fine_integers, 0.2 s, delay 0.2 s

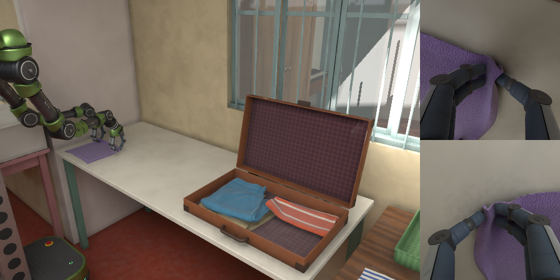R 620 -47 797, -6 0 -100, -100 3 6, 14, tips 0 -17 145, 12 15 146, -12 14 145. L 626 173 797, -6 0 -100, 98 18 -6, 12, tips 0 16 144, 12 -13 145, -12 -13 145. Base. Camera -509 -1820 1699, 69 61 -39, 66 -75 -2
62011,-4695,79726,21603,-22264,-629,1419,0,-1687,14482,1152,1463,14573,-1151,1420,14536,62581,17267,79666,-19851,-23798,592,1218,0,1596,14424,1151,-1331,14496,-1151,-1333,14478,0,0,0

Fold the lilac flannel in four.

61484,-4747,79265,21522,-22181,-729,0,0,1310,12887,1151,-944,13500,-1151,-943,13551,62159,17265,79309,-19799,-23734,682,0,0,-1359,12832,1151,926,13513,-1152,792,13560,-2,-1,0
